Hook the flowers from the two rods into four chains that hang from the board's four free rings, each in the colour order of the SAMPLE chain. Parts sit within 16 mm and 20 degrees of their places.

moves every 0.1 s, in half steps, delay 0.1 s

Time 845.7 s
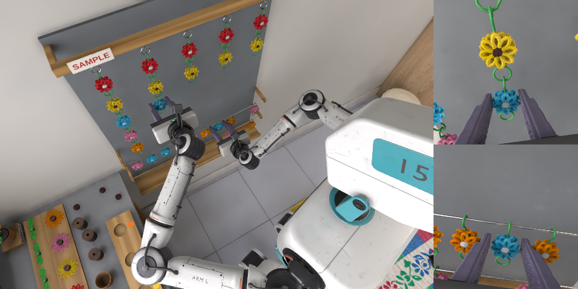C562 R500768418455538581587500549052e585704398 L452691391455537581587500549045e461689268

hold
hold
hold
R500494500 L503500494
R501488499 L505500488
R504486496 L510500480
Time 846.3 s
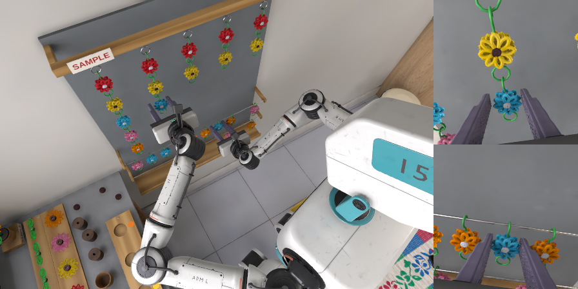C562 R500767418455538581587500549045e585703398 L453691390455537581587500549052e461689267

R505488491 L516502471
R509490484e497494500 L519512464
R513492474e496494499 L522528461
R519482464e496494499 L515554465
R525468458e497486503 L506572470
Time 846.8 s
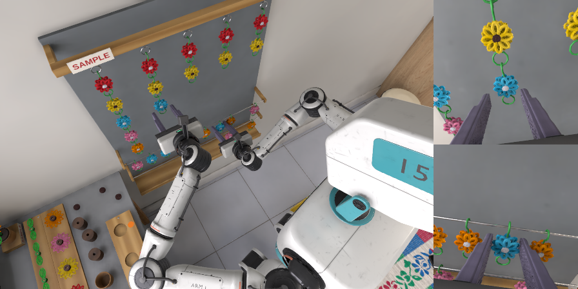C562 R502764414455538581587500549045e585702399 L457694382455537581587500549052e460690261

R530442467 L493582475
R532420483 L481582480
R537408501 L477582484
R543408515 L475582486
R546408523 L475580486
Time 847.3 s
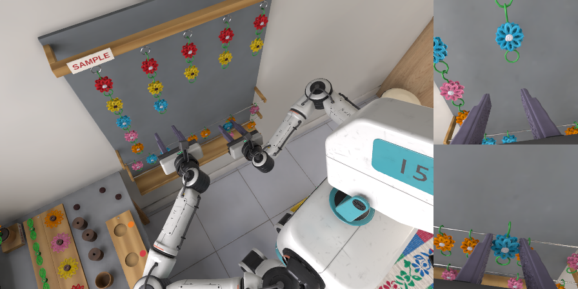C562 R510747407455538581587500549045e589693403 L454715376455537581587500549052e461700251

R544406526 L474582484
R544408526 L474582484
R544408526 L474582484
R544408526 L475582486
R544408526e568446508 L475580486
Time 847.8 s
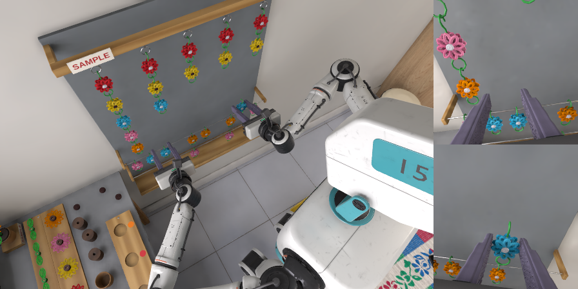C562 R524719414455538580587500549045e609675411 L447740372455537581587500549052e465710242

R541410529e568448502 L474580487
R538410532 L473580491
R537414534 L471578496
R533420532 L472570499
R521442527 L477550501
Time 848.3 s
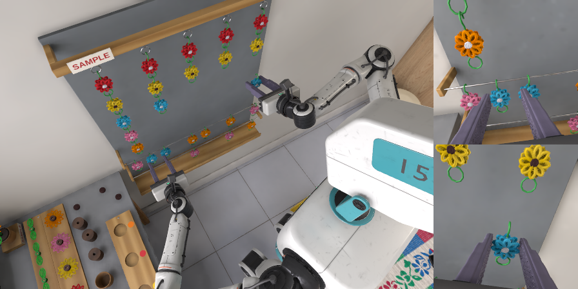C562 R535695422455538581587500549045e628664410 L439762369455537581587500549052e469719242

R512464519 L487532502
R505484510 L493514502
L497504500
hold
R500500500501500501500
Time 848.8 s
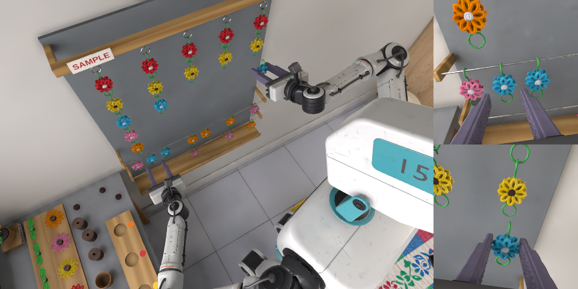C562 R537688426455538581587500549045e632663410 L436768370455537581587500549052e470721243

hold
hold
R491500510 L496500507
R483498522 L491498516
R480500528 L486500525
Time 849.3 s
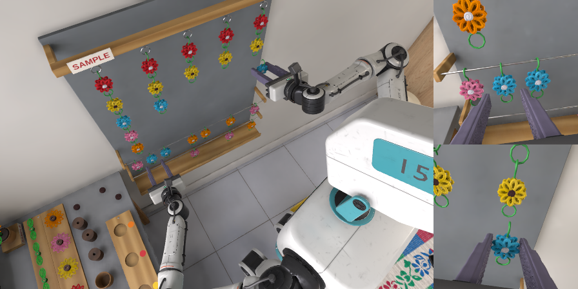C562 R536688427455537581587500549045e631664410 L436768371455537581587500549052e470721245

R483500528 L484500529
R486500525 L484500529
R488502522 L484500526
R491508516 L488500519
R493512510 L494500513
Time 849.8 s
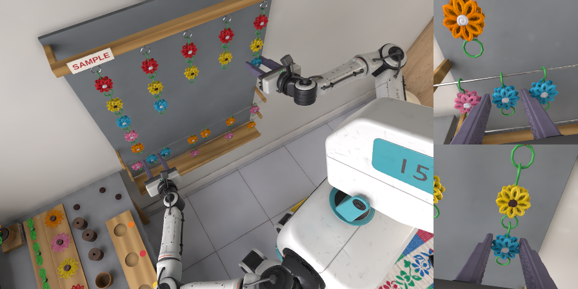C562 R532688434455537581587500549045e631665410 L432768378455537581587500549052e469721252

R497514506
R497512503
R499508501
hold
L500500500
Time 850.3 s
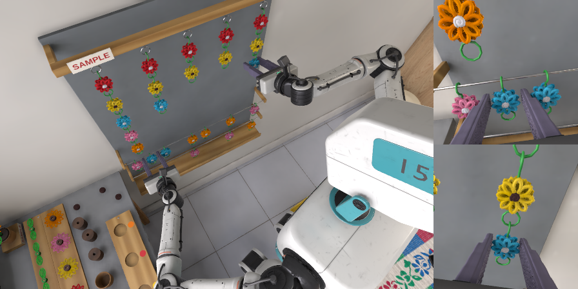C562 R531691435455537581587500549045e630666411 L431768379455537581587500549052e469721253

hold
R501500499500500500507 L500500500500500500491
hold
R500500500
hold
hold
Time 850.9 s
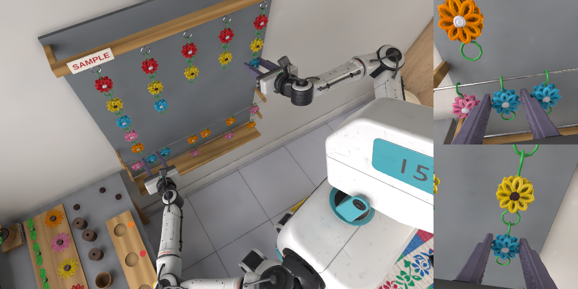C562 R531691435455537581587500549052e630666411 L431768379455537581587500549045e469721253

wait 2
R503500494 L500494500
R507500490 L500488500
R512498481 L501486496
R516502471 L504486490
R521512462e497494497 L510488482
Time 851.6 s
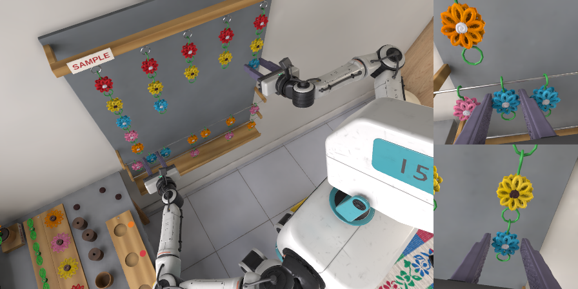C562 R533691432454537581587500549052e631666411 L431765378455537581587500549045e468719251

R523526459 L514490475
R522546466 L519484464
R519566476 L526472459
R516572488 L531450469
R514574496 L535428486
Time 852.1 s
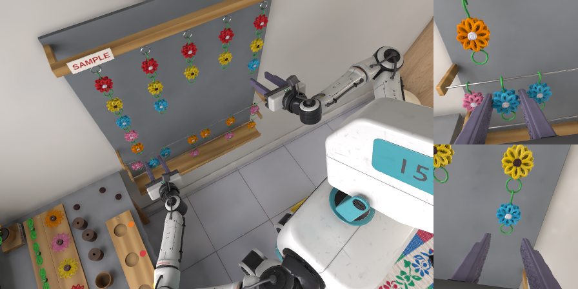C562 R538703423454537581587500549052e631671411 L437760370455538581587500549045e467715241

R513574504 L546420506
R512574505 L555420523
R510574507e501526501 L558418531
R510574507e501526501 L558418534
R509572505 L558418534
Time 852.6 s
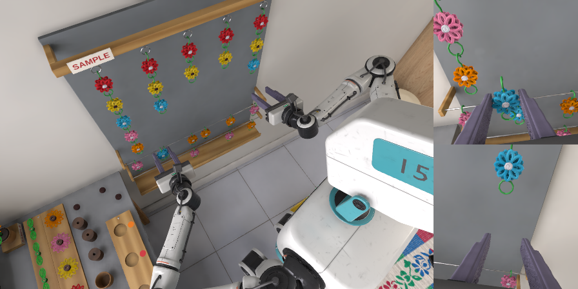C562 R542723424455537581587500549052e631680412 L451738373455538581587500549045e464708247

R512572505 L558418534
R512572505 L558418534
R510572507 L558420534
R509574505 L558420534
R512574505 L556418534
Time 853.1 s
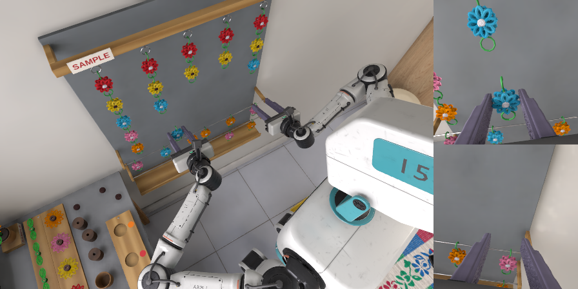C562 R544743426455537581587500549052e631690412 L467715382455538581587500549045e462702264

R509572508e491528498 L556418537
R508572512e487526496 L553420540
R505568515 L549424541
R502562515 L543430539
R501546514 L531448531
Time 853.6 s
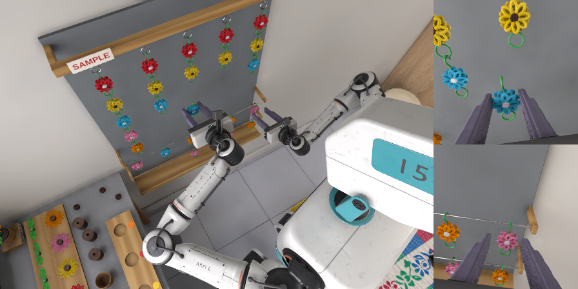C562 R546762429455537581587500549052e629698411 L481694393455538581587500549045e467691285

R499528510 L518468522
R500512506 L508486510
L501496501
hold
hold
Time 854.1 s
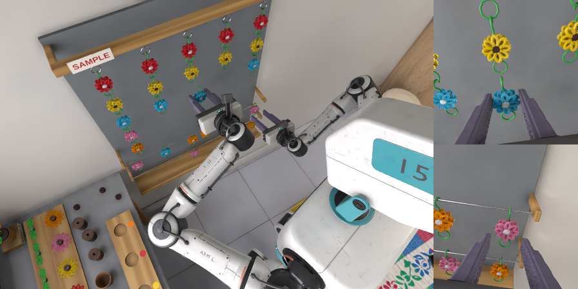C562 R546768431455537581587500549052e628699410 L485688397455538581587500549045e468688289

R495500509 L492502509
R490500518 L485502519
R486500525 L482502526
R484500526 L483500528
R483498528 L486500525
